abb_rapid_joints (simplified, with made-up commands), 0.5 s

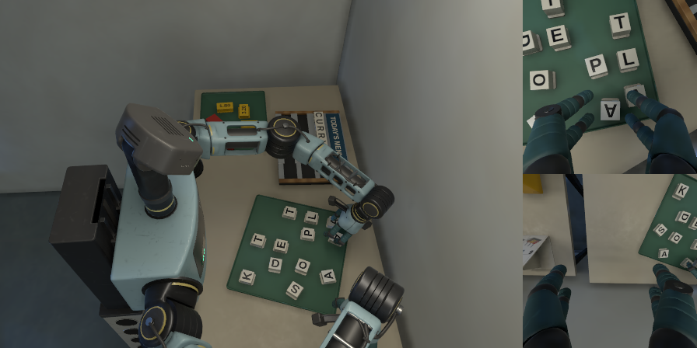R joints 121 60 -96 106 111 -106 -42, 427 -263 302, 0 0 -100, 0 100 0, 112, tips 19 -66 131, 19 66 131, -19 66 131, -19 -66 131. L joints 84 12 -95 59 93 -102 -75, 501 109 66, -32 20 -93, 53 85 0, 44, tips 19 30 131, 19 -30 131, -19 -30 131, -19 30 131. Torso joints 683. Base. Camera 225 -491 1162, 5 60 -80, 100 -8 0
T_ROB_R: MoveAbsJ [120.8,60.1,-95.7,105.9,110.8,-105.8,-42.0], v10, fine, tool0;
T_ROB_R: g_MoveTo 111.7;
T_ROB_R: Set_thumb [18.6,-65.9,131.1];
T_ROB_R: Set_index [18.6,65.8,131.2];
T_ROB_R: Set_middle [-18.6,65.7,131.2];
T_ROB_R: Set_ring [-18.6,-65.7,131.2];
T_ROB_L: MoveAbsJ [83.6,12.2,-94.8,58.6,93.4,-102.5,-74.9], v10, fine, tool0;
T_ROB_L: g_MoveTo 43.9;
T_ROB_L: Set_thumb [18.6,30.2,131.2];
T_ROB_L: Set_index [18.6,-29.9,131.3];
T_ROB_L: Set_middle [-18.6,-30.5,131.2];
T_ROB_L: Set_ring [-18.6,30.4,131.2];
Set_torso [682.5];
Set_base [0.0,0.0,0.0];

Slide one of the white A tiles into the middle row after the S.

T_ROB_R: Set_thumb [18.6,-65.8,131.2];
T_ROB_R: Set_index [18.6,65.7,131.2];
T_ROB_L: MoveAbsJ [80.8,11.1,-95.6,56.0,91.7,-100.0,-76.4], v50, fine, tool0;
T_ROB_L: g_MoveTo 44.5;
T_ROB_L: Set_thumb [18.6,29.9,131.3];
T_ROB_L: Set_index [18.6,-30.5,131.5];
T_ROB_L: Set_middle [-18.6,-30.6,131.5];
T_ROB_L: Set_ring [-18.6,30.4,131.4];
